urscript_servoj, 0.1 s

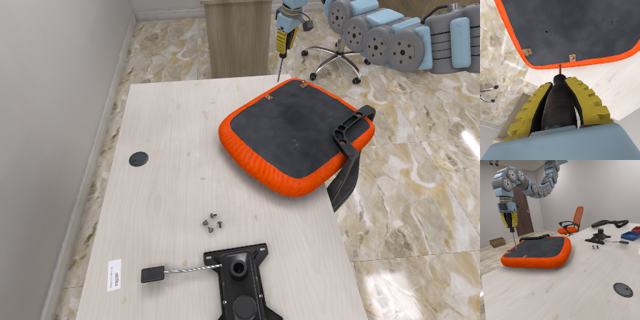R joints -4 18 0 15 0 -37 -20, 791 48 277, 11 1 -99, -41 91 -3, 18. Torso joints 422. Base. Camera -20 592 854, 57 -25 -78, -43 -90 -2
servoj([-0.0638, 0.3222, -0.0039, 0.2684, -0.0023, -0.6443, -0.3533])
rq_move(206)
set_torso([0.422])
set_base([0.000, 0.000, 0.0000])

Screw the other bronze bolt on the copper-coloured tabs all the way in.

servoj([-0.0583, 0.3168, 0.0123, 0.2758, 0.0197, -0.6454, -0.6210])
rq_move(243)
set_base([0.000, 0.000, -0.0003])
